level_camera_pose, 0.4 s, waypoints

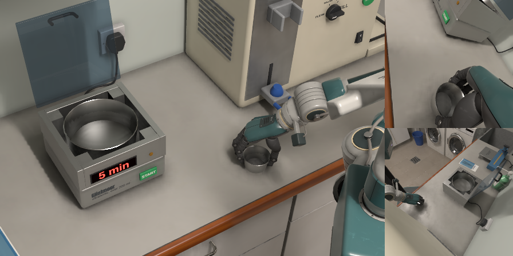R 188 1148 1068, 0 100 -1, -98 0 19, 52, tips 15 14 124, 21 81 125, 4 82 125, -12 77 122, -28 78 109. Camera 1173, 2 70 71, 100 -3 0
R547787517500600499402500519052t500500500i500500500m500500500r500500500l500500500

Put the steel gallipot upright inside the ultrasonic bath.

R547778517500600499402500519038t501514498i500492499m500493499r500498500l500499500
